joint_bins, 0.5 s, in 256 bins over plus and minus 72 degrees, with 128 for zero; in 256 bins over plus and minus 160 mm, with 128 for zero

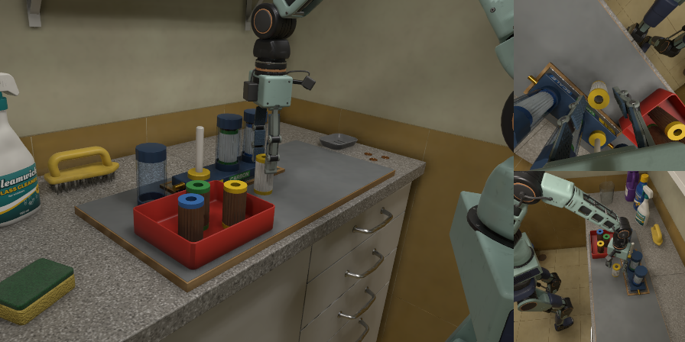R joints 44 35 16 98 -12 49 -61, 457 -277 967, -1 0 -100, -61 79 1, 62. Torso joints 402. Base. Camera 244 553 1268, 25 -90 -36, -95 -29 7

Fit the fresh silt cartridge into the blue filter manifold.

128 128 128 128 128 128 128 67 128 128 128 128
